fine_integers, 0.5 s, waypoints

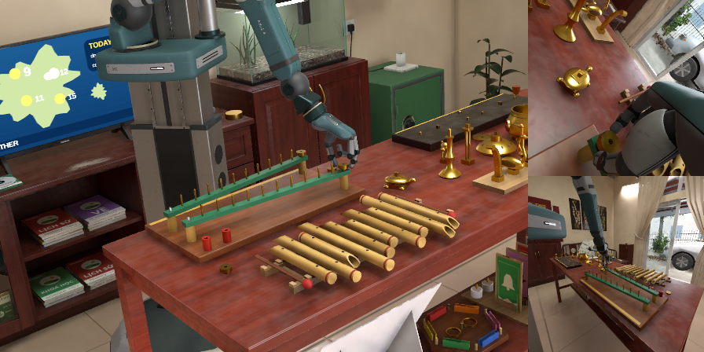R 135 595 873, 0 0 -100, 15 99 0, 17, tips 16 25 124, 15 70 125, 7 44 70. Base. Camera 1891 1069 1551, -87 -34 -36, -33 94 -10
13491,59494,87330,-2412,-31301,22,1682,1648,2511,12372,1531,7003,12500,657,4384,7017,0,0,0

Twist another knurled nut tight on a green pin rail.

13515,59502,87341,-2406,-31291,20,0,266,3811,12412,2857,5589,12432,652,4381,7025,-3,0,2
